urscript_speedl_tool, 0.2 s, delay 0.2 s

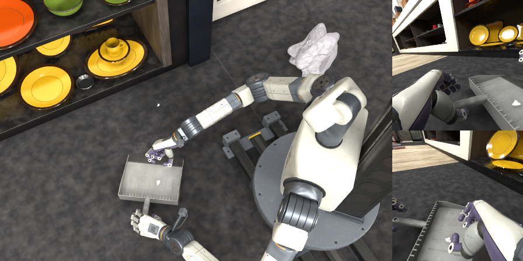R -141 1615 723, -16 81 -57, -96 0 28, 18, tips 17 24 107, 17 70 108, 6 43 74, -10 40 66, -21 40 59. L -185 1646 526, -26 78 57, 92 38 -10, 46, tips 15 -16 124, 21 -77 125, 4 -77 125, -13 -78 121, -27 -80 109. Base. Camera 1731, 1 88 48, 100 -1 0

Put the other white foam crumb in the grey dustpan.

speedl(in_tool([0.000, 0.000, 0.000, 0.00, 0.00, 0.00]), a=5) # right
rq_move(209) # right
set_thumb([0.000, 0.000, 0.000]) # right
set_index([0.000, 0.000, 0.000]) # right
set_middle([0.000, 0.000, 0.000]) # right
set_ring([0.000, 0.000, 0.000]) # right
set_little([0.000, 0.000, 0.000]) # right
speedl(in_tool([0.013, -0.008, -0.086, 0.00, 0.00, 0.00]), a=5) # left
rq_move(132) # left
set_thumb([0.000, 0.000, 0.000]) # left
set_index([0.000, 0.000, 0.000]) # left
set_middle([0.000, 0.000, 0.000]) # left
set_ring([0.000, 0.000, 0.000]) # left
set_little([0.000, 0.000, 0.000]) # left
set_base([0.000, 0.000, 0.00])
